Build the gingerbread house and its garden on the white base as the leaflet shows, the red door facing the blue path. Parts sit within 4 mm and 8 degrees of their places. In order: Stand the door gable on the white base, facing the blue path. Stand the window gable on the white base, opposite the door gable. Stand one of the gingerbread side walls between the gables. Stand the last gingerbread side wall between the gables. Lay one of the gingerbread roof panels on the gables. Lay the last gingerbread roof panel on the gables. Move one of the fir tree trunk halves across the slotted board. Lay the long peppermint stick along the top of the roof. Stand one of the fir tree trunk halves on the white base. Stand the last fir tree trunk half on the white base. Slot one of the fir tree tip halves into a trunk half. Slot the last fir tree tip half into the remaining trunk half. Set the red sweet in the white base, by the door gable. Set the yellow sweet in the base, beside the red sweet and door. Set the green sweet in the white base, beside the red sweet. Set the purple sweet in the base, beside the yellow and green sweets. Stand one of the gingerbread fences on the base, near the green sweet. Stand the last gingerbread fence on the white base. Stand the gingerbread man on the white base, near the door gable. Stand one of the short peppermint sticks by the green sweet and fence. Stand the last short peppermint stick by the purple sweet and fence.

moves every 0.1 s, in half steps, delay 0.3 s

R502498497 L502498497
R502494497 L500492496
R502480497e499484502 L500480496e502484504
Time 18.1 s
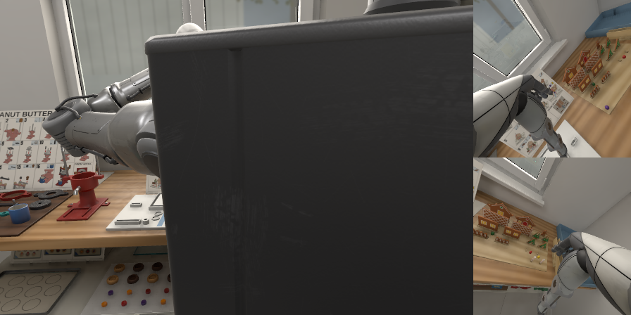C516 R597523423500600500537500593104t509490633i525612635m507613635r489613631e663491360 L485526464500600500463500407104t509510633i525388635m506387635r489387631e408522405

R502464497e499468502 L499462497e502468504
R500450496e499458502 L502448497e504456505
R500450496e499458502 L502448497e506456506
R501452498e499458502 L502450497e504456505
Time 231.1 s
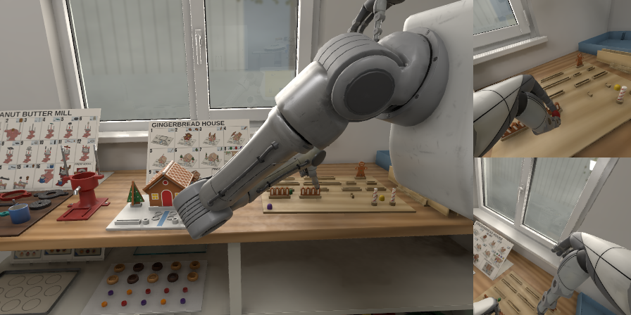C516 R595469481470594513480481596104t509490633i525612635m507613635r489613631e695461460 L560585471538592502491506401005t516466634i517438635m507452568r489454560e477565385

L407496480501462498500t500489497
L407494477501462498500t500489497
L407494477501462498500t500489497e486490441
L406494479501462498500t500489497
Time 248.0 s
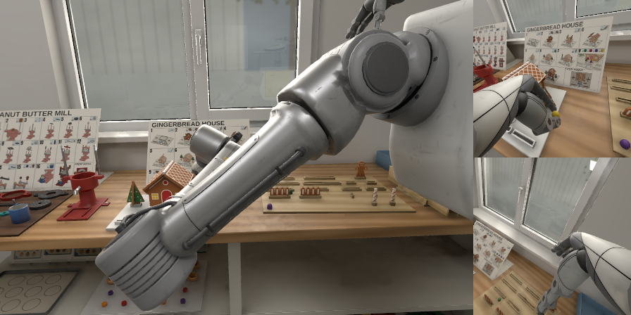C516 R595469481470594513480481596104t509490633i525612635m507613635r489613631e694461460 L476578454531589534570503429005t516466634i518438635m507452568r489453560e467555331

L402530493500462500500
L413544502500464500500
L441554514500472500500
L472558520500484500500e521534536
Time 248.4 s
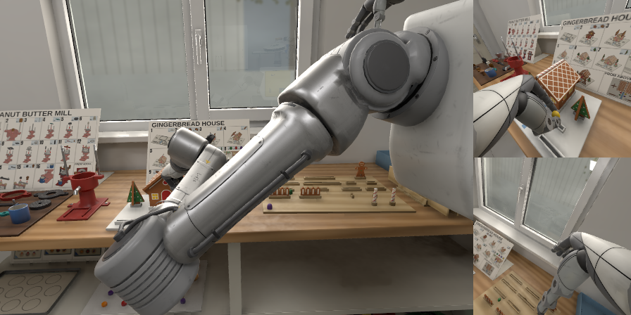C516 R595469481470594513480481596104t509490633i525612635m507613635r489613631e695461460 L456580451524588541585501447005t516466634i518438635m507452568r489453560e468556330

L493546519499492502500e516524528
L503532514e512518519
L506516506
L504508500
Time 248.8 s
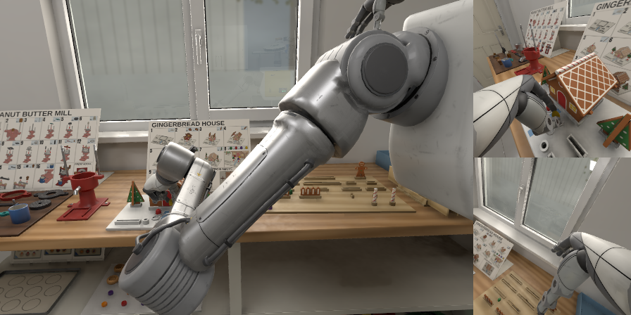C516 R594469481470594513480481596104t509490633i525612635m507613635r489613631e695461460 L443591454517588545593500464005t516466634i518438635m507452568r489453560e472563335

hold
hold
hold
hold
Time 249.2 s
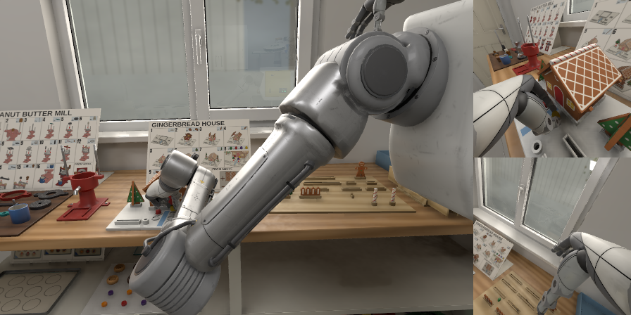C516 R595469481470594513480481596104t509490633i525612635m507613635r489613631e695461460 L443595456516588544594501466005t516466634i518438635m507452568r489453560e474566338

hold
L503496499
L504496500
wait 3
L502502497501500505500
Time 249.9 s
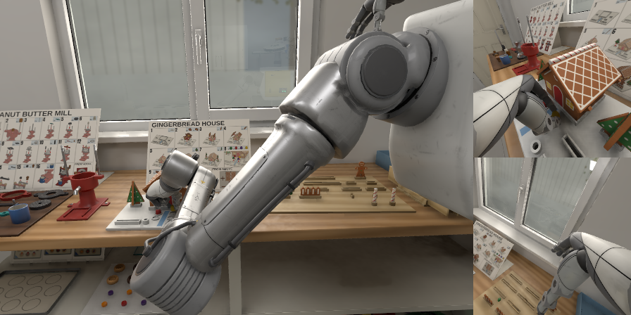C516 R595469481470594513480481596104t509490633i525612635m507613635r489613631e694461460 L443596456515588544594501466005t516466634i518438635m507452568r489453560e474566338

L502504497501500510500
L504504498501500510500
L504502498502500508500
L503504499501500505500
L501506498
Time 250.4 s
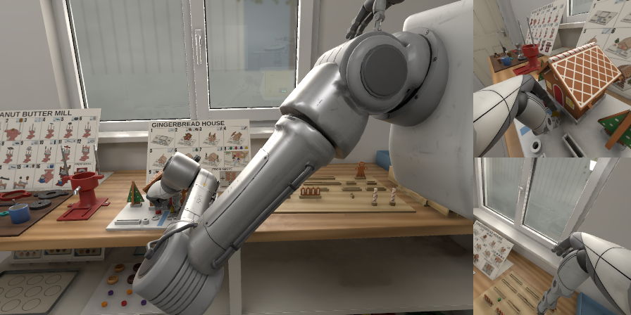C516 R595469481470594513480481596104t509490633i525612635m507613635r489613631e694461460 L443596456512589545594505466005t516466634i518438635m507452568r489453560e476567338

L500504496
L500500493499498502500
L501498498492498505500
L504498505483500509500
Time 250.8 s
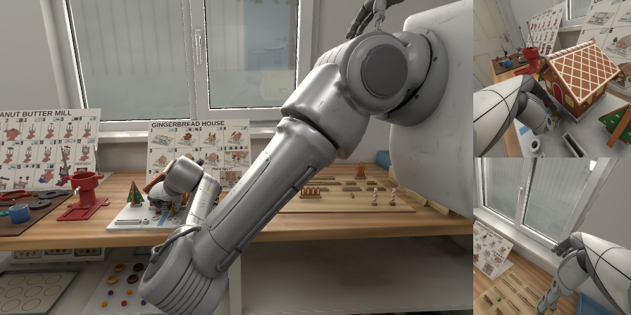C516 R595469481470594513480481596104t509490633i525612635m507613635r489613631e694461460 L443598456509589545594508466005t516466634i518438635m507452568r489453560e477568337

L506498506480500509500
L506498506486500508500
hold
L503496499497500501500
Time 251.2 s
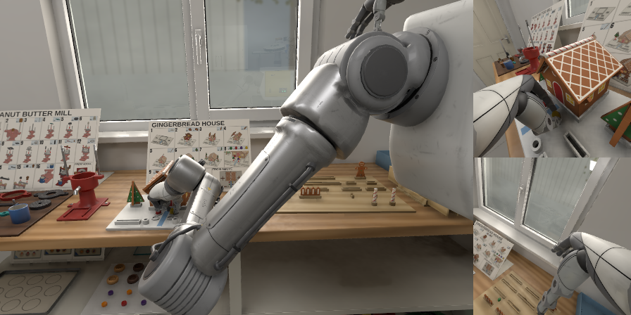C516 R595469481470594513480481596104t509490633i525612635m507613635r489613631e694461460 L443598456505592540594509466005t516466634i518438635m507452568r489453560e476568339

hold
hold
L501500498t502493498i501508497
Lt500498499i500503499
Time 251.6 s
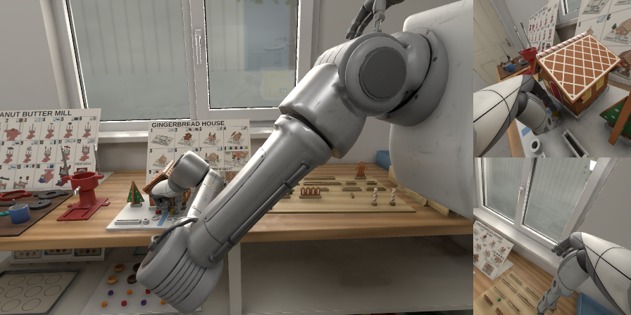C516 R595469481470594513480481596104t509490633i525612635m507613635r489613631e694461460 L443598456502594534593510466004t516466634i518438635m507452568r489453560e475567343

Lt500501500i500499500
hold
Lt500501500i500499500
Li500499500
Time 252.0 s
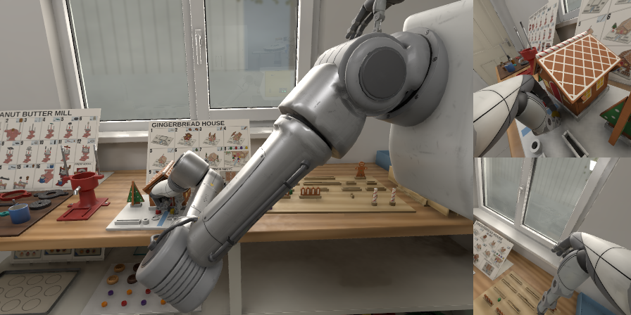C516 R595469481470594513480481596104t509490633i525612635m507613635r489613631e694461460 L443599456502594533593510466005t516466634i518438635m507452568r489453560e475567343

L504496498t500503500i500497500
L502492497t499508500i499491499m500500502r500501503
L502480492t498512500i499488500m500500505r500503506
L501466487t499508500m500503506r500503507
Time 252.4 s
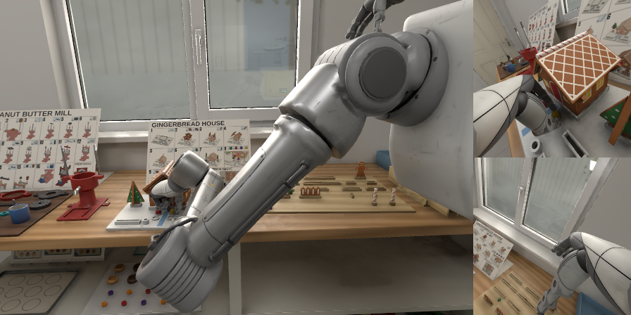C516 R595469481470594513480481596104t509490633i525612635m507613635r489613631e694461460 L443599456502594533593510466007t516467634i518435635m507452568r489453560e475567343

L501448482500502500500t499503500m499501508r500502507e478474489
L503430476t500499500m499500507r500501505e471466485
L507412472500508500500e466458482
L518402474498514499500r500500502e461450479
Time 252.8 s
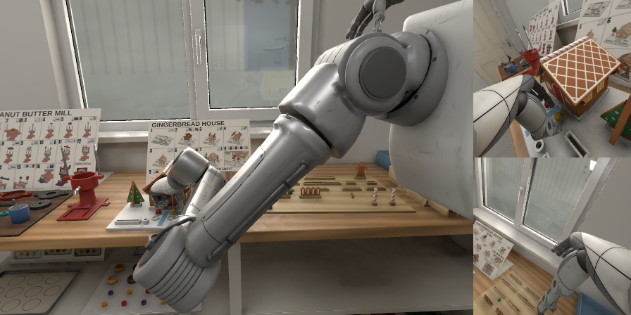C516 R595469481470594513480481596104t509490633i525612635m507613635r489613631e694461460 L443594455503594534593510465023t514478634i517424635m507454574r489456567e472564341

L533414484498524499500m500500501
L543436498497534501500m500500501
L548464510497538501500
L550486518498540499500
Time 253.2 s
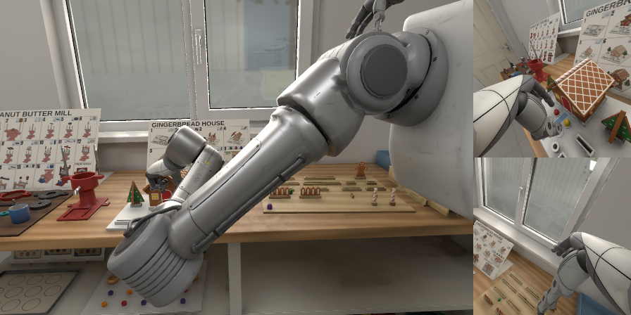C516 R595469481470594513480481596104t509490633i525612635m507613635r489613631e695461460 L445578450504594533591510460022t514476634i517422635m506453579r489457571e467557337

L549502522499540497500
L548506524499540497500
L550506525500538500500
L551506523500538500500
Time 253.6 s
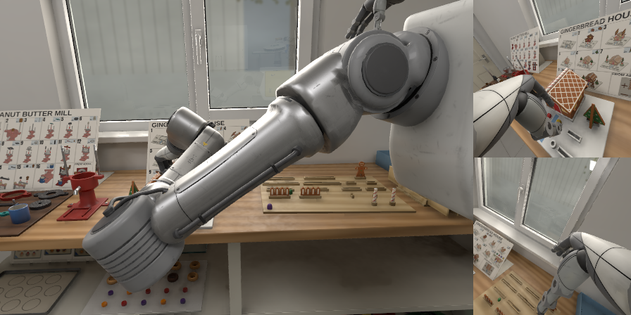C516 R595469481470594513480481596104t509490633i525612635m507613635r489613631e695461460 L456570452513595529575509435022t514476634i517422635m506453580r489457571e461549335

L552506526498538499500
L552506526498540499500
L550506525501540498500
L550508525501538498500
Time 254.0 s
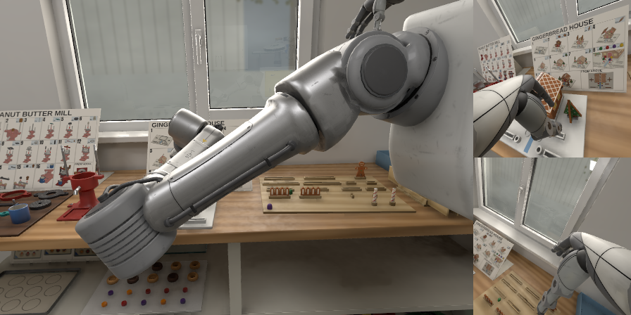C516 R595469481470594513480481596104t509490633i525612635m507613635r489613631e695461460 L465571457520595524557508418022t514476634i517422635m506453580r489457571e459546337

L552508526498538499500
L552506526498538499500
L550506525498538499500
L552506526501538498500
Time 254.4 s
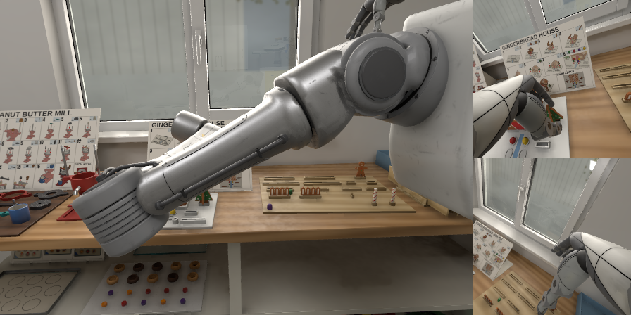C516 R595469481470594513480481596104t509490633i525612635m507613635r489613631e695461460 L476573462526595516532507405022t514476634i517422635m506453580r489457571e456542343

L551506528501538498500
L552506526498538499500
L552506526498538499500
L552506526498540499500
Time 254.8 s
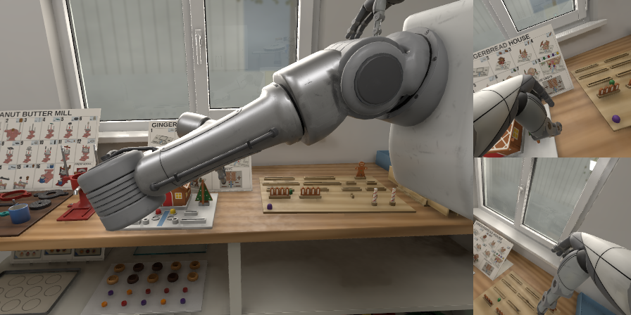C516 R595469481470594513480481596104t509490633i525612635m507613635r489613631e694461460 L486575468529595507504506400022t514476634i517422635m506453580r489457571e453538353

L552506526500538500500
L552506526500538500500
L552506526498538499500
L552506526498538499500
